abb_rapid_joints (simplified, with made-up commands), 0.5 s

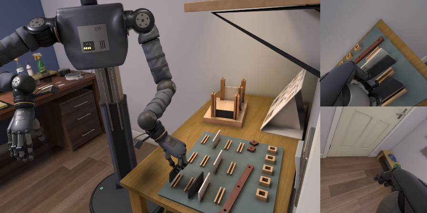R joints 55 58 -79 123 30 -71 73, 484 -208 252, 0 0 -100, 100 0 0, 96, tips 15 -12 123, 21 106 124, 4 106 125, -13 107 122, -28 104 102. L joints 11 15 -25 88 -20 -89 72, 491 277 77, -11 9 -99, -61 -79 0, 2, tips 15 -37 124, 24 -54 126, 7 -55 125, -10 -40 61, -21 -39 55. Torso joints 852. Base. Camera 1176 178 664, -90 7 -42, 12 99 -9
T_ROB_R: MoveAbsJ [55.4,57.6,-78.8,122.9,29.6,-70.6,72.6], v10, fine, tool0;
T_ROB_R: g_MoveTo 96.0;
T_ROB_R: Set_thumb [14.9,-12.0,123.1];
T_ROB_R: Set_index [21.1,105.6,124.2];
T_ROB_R: Set_middle [3.9,106.3,125.3];
T_ROB_R: Set_ring [-12.6,106.7,121.6];
T_ROB_R: Set_little [-28.1,104.4,102.2];
T_ROB_L: MoveAbsJ [10.8,14.9,-24.5,88.0,-19.9,-89.0,72.2], v10, fine, tool0;
T_ROB_L: g_MoveTo 2.3;
T_ROB_L: Set_thumb [15.1,-37.2,124.1];
T_ROB_L: Set_index [23.9,-53.9,125.9];
T_ROB_L: Set_middle [6.5,-55.1,125.3];
T_ROB_L: Set_ring [-9.9,-39.9,60.8];
T_ROB_L: Set_little [-21.4,-39.4,55.2];
Set_torso [852.2];
Set_base [0.0,0.0,0.0];

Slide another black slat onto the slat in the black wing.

T_ROB_R: MoveAbsJ [55.4,57.6,-78.8,123.0,29.6,-70.7,72.6], v10, fine, tool0;
T_ROB_L: MoveAbsJ [3.5,17.3,-16.0,100.1,-20.7,-101.0,76.6], v200, fine, tool0;
T_ROB_L: g_MoveTo 0.0;
T_ROB_L: Set_thumb [15.4,-43.2,123.0];
T_ROB_L: Set_index [23.1,-50.6,124.4];
T_ROB_L: Set_middle [6.4,-52.0,124.2];
T_ROB_L: Set_ring [-9.9,-40.8,60.2];
T_ROB_L: Set_little [-21.1,-40.1,54.5];
